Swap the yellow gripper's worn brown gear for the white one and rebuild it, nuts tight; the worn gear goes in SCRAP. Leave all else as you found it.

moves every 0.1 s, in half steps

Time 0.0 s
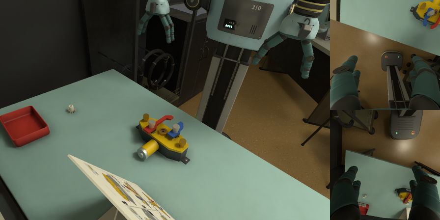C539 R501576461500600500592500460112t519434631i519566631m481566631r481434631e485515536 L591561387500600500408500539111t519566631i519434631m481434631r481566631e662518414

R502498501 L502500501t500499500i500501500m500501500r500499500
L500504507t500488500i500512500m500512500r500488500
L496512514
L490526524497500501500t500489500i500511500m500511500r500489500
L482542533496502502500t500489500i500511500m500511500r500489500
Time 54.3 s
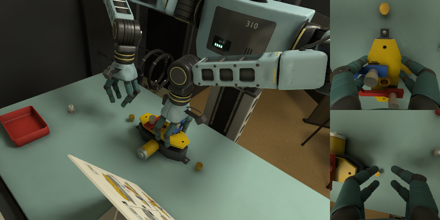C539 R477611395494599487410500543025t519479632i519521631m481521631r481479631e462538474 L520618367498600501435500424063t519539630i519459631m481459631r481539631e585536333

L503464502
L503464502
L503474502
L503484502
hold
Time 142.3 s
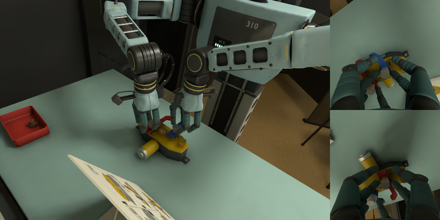C539 R500615371507600504455499589028t519478631i519522631m481521631r481480631e466549439 L528614373493600497546500411025t519521631i519479631m481480631r481520631e587525335

Rm500495500 L500498507500470500500t500493500m500505500r500496500
Rt500505500i500496500m500495500r500501500 L501498503t500495500i500504500m500505500r500501500
R502498501498498499500m500498499r500503499 L502498501500498500500t500499500m500502499r500498499
R502500501498498499500t500506497i500489496m500487495r500515495 L502500501t500493497i500510496m500513495r500486495
R502500501500506500500t500515492i500476487m500474487r500528486 L503500499500504500500t500484492i500525487m500527486r500470486
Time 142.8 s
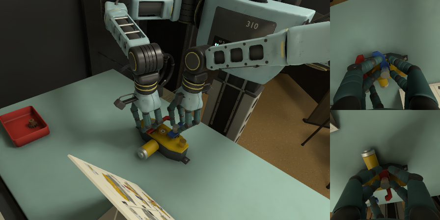C539 R500615371506600505442500582009t519488631i519513630m481517631r481483632e467549438 L528614374494600496558500418007t519512630i519488630m481484631r481517631e586525336

R499498509500546500500t500523487i500466478m500463477r500538476 L504500493500546500500t500476485i500536474m500540473r500459473
R497498517500592500500t500518489i500473480m500462475r500539474e488494523 L508498486501590503500t500480486i500530476m500541471r500458470
R497498520500608500500t500512493i500482488m500468482r500532481 L508498484501608503500t500486491i500522484m500535478r500465478
R498498518500598500500t500505497i500491494m500477489r500523488 L507498485500598500500t500492496i500513491m500527486r500473486
R502498513500562500500t500499500i500500499m500486494r500514494 L504498490500564500500t500499499i500504497m500518492r500481492
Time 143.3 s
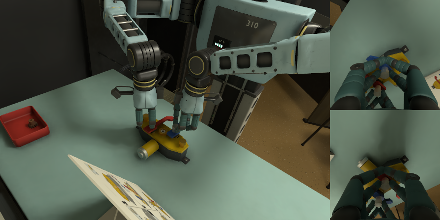C539 R499615373508600500493500600000t519493627i519504627m481516631r481485631e465548442 L528614371492600500507501400000t519506627i519496627m481484631r481515631e591527332

Rt500492503i500510503m500496499r500504499 Lt500505502i500495501m500509497r500491497
Lt500508503i500490503m500504499r500496499
Rt500499500i500501500m500488496r500512495 Li500491503
Rt500515492i500480488m500472485r500528484 Lt500493497i500510495m500521491r500479491
Rt500525485i500466475m500459472r500541471 Lt500480488i500528482m500536478r500464478
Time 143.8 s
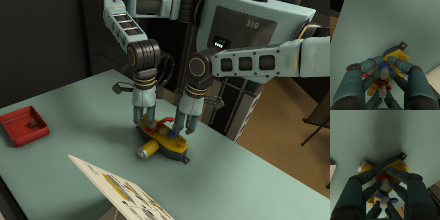C539 R499615374508600499507500600000t519492628i519506626m481515631r481486630e464548444 L529614371492600501493501400006t519512629i519489628m481483631r481516631e591528332

Rt500521487i500470477m500459470r500541470 Lt500475484i500534474m500542469r500458469
R504498500t500515491i500478484m500464476r500536476 Lt500482488i500526480m500541471r500459470
Rt500511493i500482488m500468480r500532480 Lt500486492i500521485m500537476r500462475
R506498499500496500500t500503498i500493495m500478488r500522488 L503498502499496502500t500496497i500510493m500527485r500473485
R506498499500492500500t500488503i500512503m500497497r500502498 L502498504499492502500t500512503i500489503m500506497r500494497
R506498499500490500500t500479505i500525506m500510501r500489501 L502498504500490500500t500522505i500475506m500492500r500509500
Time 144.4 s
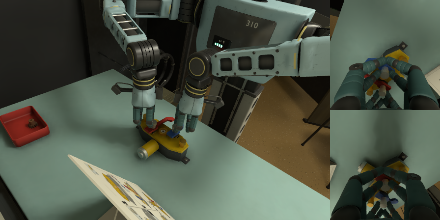C539 R499615374508600499505500600000t519491627i519505625m481515630r481487630e464548443 L528614371492600501496500400000t519509627i519496625m481484631r481516631e591528332

R506496499500490500500t500480504i500525506m500511501r500487501 L503496502500490500500t500521504i500474506m500490500r500510500
R504486500500492500500t500488502i500516504m500511501r500487501 L503490502t500512502i500482504m500490500r500511500
R501474503t500493500i500510501m500510500r500489500 L504480500500498500500i500493501m500495500r500505500
R495456511t500485500i500517500m500517500r500482500 L507464497500506500500t500499500m500499500
R490442524502498501500t500484500i500517500m500516500r500484500 L514450490500518500500t500508500i500491500m500491500r500509500
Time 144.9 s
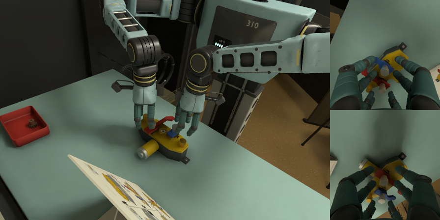C539 R499611374508600500500500600048t519467631i519532631m481531631r481469631e464546444 L529611371492600501499500400040t519528631i519472631m481474631r481526631e592526332

R479430553501496503500 L530442474499544497500t500516500i500483500m500483500r500517500
R467424576501494506500t500496500i500506500r500494500 L547438458498570496500i500485500
R457422596500494507500m500503500 L559436447499592494500
R454422605502494508500 L565436441497604493500
R453422607502492508500 L567436438497610493500i500499500e586500487
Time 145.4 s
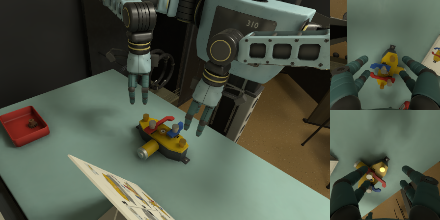C539 R492595390504600499497501600072t519456631i519544631m481543631r481458631e461541461 L538598362495600503450500414071t519544631i519457631m481458631r481542631e608524328

R453426603503492507500t500501500i500499500e506482605 L566438439494612494500t500499500e582500492
R462438585504494505500 L562438442493612496500i500501500e576504495
R473454563502496504500 L559440447493608496500e567504499
R485474535 L548450457495588497500
L536464468497564498500
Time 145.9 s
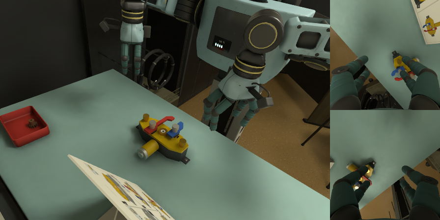C539 R484583406500600499493501600070t519457631i519543631m481543631r481457631e462538480 L550586351498600501405499470070t519543631i519457631m481457631r481543631e625525327

L519480484497536498500
hold
hold
hold
L503500502500500500500
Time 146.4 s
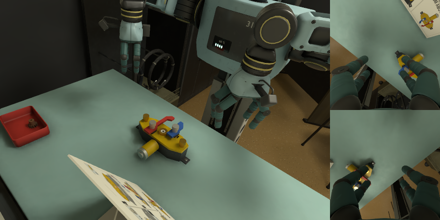C539 R483583407500600500492500600070t519457631i519543631m481543631r481457631e462538480 L553582348500600500400500492070t519543631i519457631m481457631r481543631e627525327

hold
hold
hold
L502498501
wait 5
R501500503
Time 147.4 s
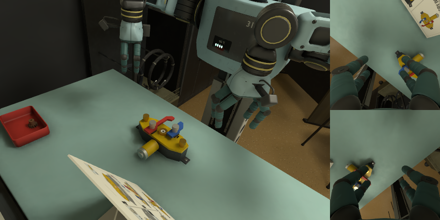C539 R483582407500600500492500600070t519457631i519543631m481543631r481457631e462538480 L553582348500600500400500492070t519543631i519457631m481457631r481543631e627525327

hold
hold
hold
hold
hold
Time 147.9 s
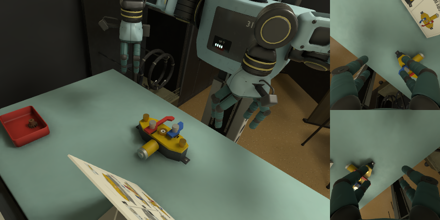C539 R483583407500600500492500600070t519457631i519543631m481543631r481457631e462539480 L553582348500600500400500492070t519543631i519457631m481457631r481543631e627525327

hold
hold
hold
hold
hold
